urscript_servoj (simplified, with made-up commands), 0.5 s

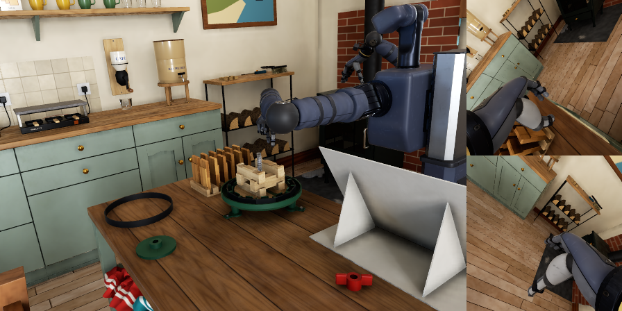R joints 80 57 -43 108 -111 102 -141, 530 -303 315, 0 0 -100, 100 0 0, 96, tips 15 -12 123, 21 106 124, 4 106 125, -13 107 122, -28 104 102. L joints 63 93 -61 129 88 -54 8, 420 321 152, 0 0 -100, -87 50 0, 40, tips 15 -19 124, 24 -75 126, 7 -74 125, -10 -40 66, -21 -39 60. Torso joints 611. Base. Camera -702 1223 560, 80 -51 -30, -55 -83 -7
right: servoj([1.3989, 0.9930, -0.7435, 1.8878, -1.9372, 1.7818, -2.4653])
right: rq_move(0)
right: set_thumb([0.015, -0.012, 0.123])
right: set_index([0.021, 0.106, 0.124])
right: set_middle([0.004, 0.106, 0.125])
right: set_ring([-0.013, 0.107, 0.122])
right: set_little([-0.028, 0.104, 0.102])
left: servoj([1.1008, 1.6183, -1.0569, 2.2512, 1.5304, -0.9463, 0.1418])
left: rq_move(149)
left: set_thumb([0.015, -0.019, 0.124])
left: set_index([0.024, -0.075, 0.126])
left: set_middle([0.007, -0.074, 0.125])
left: set_ring([-0.010, -0.040, 0.066])
left: set_little([-0.021, -0.039, 0.060])
set_torso([0.611])
set_base([0.000, 0.000, 0.0000])

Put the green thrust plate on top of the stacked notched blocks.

right: servoj([1.4009, 0.9920, -0.7431, 1.8818, -1.9363, 1.7821, -2.4695])
left: servoj([0.0244, 1.9772, -0.1964, 2.2496, 1.7245, -0.5496, 0.1127])
left: rq_move(148)
left: set_thumb([0.014, -0.019, 0.124])
left: set_little([-0.021, -0.039, 0.059])
set_torso([0.610])
set_base([0.000, 0.000, 0.0004])
